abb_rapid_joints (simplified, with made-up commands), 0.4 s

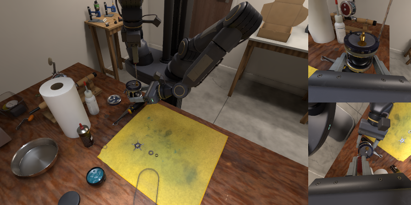R joints -68 39 -32 74 4 85 90, 381 93 243, 0 0 -100, 77 64 0, 11. L joints 42 34 27 125 65 41 27, 412 99 72, 30 -89 -34, -95 -32 -1, 69. Torso joints 528. Base. Camera 863 514 594, -60 -41 -69, -56 83 0
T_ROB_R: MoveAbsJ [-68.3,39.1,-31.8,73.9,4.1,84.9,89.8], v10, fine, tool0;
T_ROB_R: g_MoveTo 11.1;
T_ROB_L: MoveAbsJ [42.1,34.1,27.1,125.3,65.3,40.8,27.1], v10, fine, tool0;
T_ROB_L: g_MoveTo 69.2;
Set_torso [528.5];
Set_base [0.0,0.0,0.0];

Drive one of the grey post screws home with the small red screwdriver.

T_ROB_R: MoveAbsJ [-74.4,42.9,-44.4,73.6,12.2,85.8,139.8], v150, fine, tool0;
T_ROB_R: g_MoveTo 0.0;
T_ROB_L: MoveAbsJ [42.2,34.0,27.0,125.2,65.2,41.2,27.5], v10, fine, tool0;
T_ROB_L: g_MoveTo 59.4;
